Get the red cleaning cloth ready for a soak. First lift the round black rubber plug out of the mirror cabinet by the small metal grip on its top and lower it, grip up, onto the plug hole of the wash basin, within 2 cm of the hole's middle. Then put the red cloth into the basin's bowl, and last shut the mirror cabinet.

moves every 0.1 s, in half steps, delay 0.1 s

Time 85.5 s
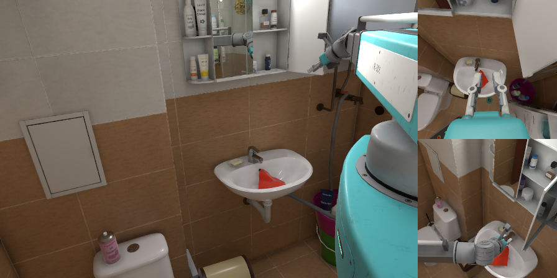C522 R606548532454558568583500556017e623520475

R592498498500486500493
R588500518498482501500
R577500538498478501493
R559500559500476500500
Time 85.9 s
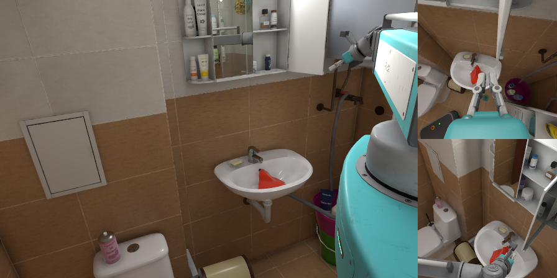C522 R625548533447557562576500565004e643520482

R538500572500476500500
R501500577500480500500
R465500576500484500500
R433500555500490500500
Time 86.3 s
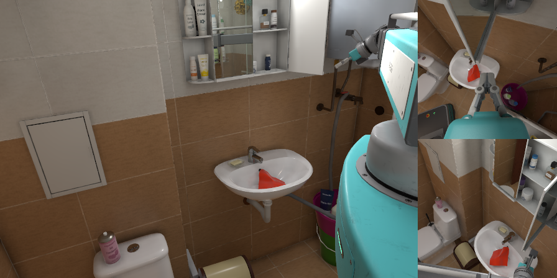C522 R629548548437557553564500577000e649520502

R419500528
R414500494
R413498471500504500500
R411500465500506500500
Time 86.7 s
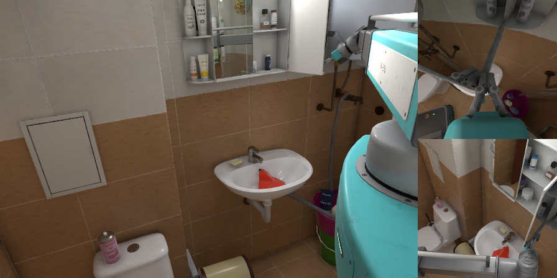C522 R612548552436557551562500578000e633520503

R409500472500506500500
R407500485500508500500
R406500496500512500500
R406498509500516500500
